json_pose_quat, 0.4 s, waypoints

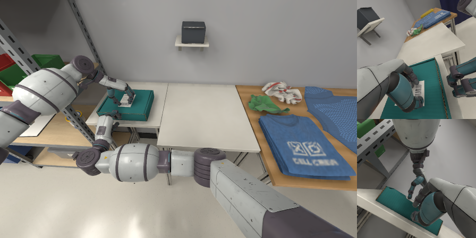R 679 332 54, 79 -6 -61, 61 -5 79, 14, tips 21 41 153, 30 75 154, 6 76 155. L 806 318 78, 1 -1 -100, -32 95 -2, 37, tips 23 -30 152, 30 -88 154, 6 -87 153. Base. Head 0 48. Camera 216 0 584, 67 0 -74, 0 -100 0
{"right": {"position": [0.679, 0.332, 0.054], "rotation": [0.324, 0.658, 0.609, 0.301], "gripper": 0.014, "thumb": [0.021, 0.041, 0.153], "index": [0.030, 0.075, 0.154], "middle": [0.006, 0.076, 0.155]}, "left": {"position": [0.806, 0.318, 0.078], "rotation": [0.003, -0.164, 0.986, -0.008], "gripper": 0.037, "thumb": [0.023, -0.030, 0.152], "index": [0.030, -0.088, 0.154], "middle": [0.006, -0.087, 0.153]}, "base": [0.000, 0.000, 0.000], "head": [0.001, 0.839]}

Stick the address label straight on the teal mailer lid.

{"right": {"position": [0.665, 0.328, 0.068], "rotation": [0.324, 0.659, 0.609, 0.299], "gripper": 0.023, "thumb": [0.021, 0.035, 0.153], "index": [0.030, 0.081, 0.154], "middle": [0.006, 0.080, 0.154]}, "left": {"position": [0.824, 0.316, 0.075], "rotation": [0.004, -0.163, 0.987, -0.010], "gripper": 0.043, "thumb": [0.022, -0.026, 0.153], "index": [0.030, -0.092, 0.154], "middle": [0.006, -0.090, 0.155]}}
